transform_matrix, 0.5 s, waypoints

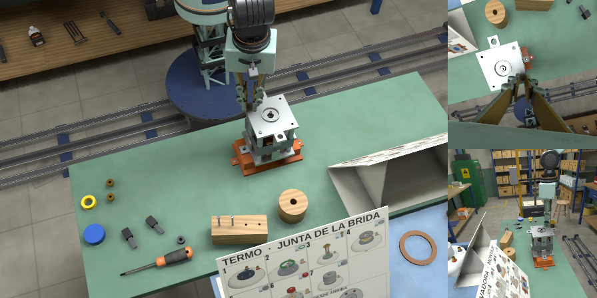R 760 -93 222, 0 0 -100, -39 -92 0, 15. Base. Camera 1534 -377 1286, -52 14 -85, 30 95 -3
matrix: 0.920 -0.393 -0.003 0.760 -0.393 -0.920 0.003 -0.093 -0.004 -0.001 -1.000 0.222; gripper: 0.015
base: 0.000 0.000 0.000

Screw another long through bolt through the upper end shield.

matrix: 0.919 -0.394 -0.003 0.760 -0.394 -0.919 0.003 -0.093 -0.004 -0.001 -1.000 0.221; gripper: 0.000
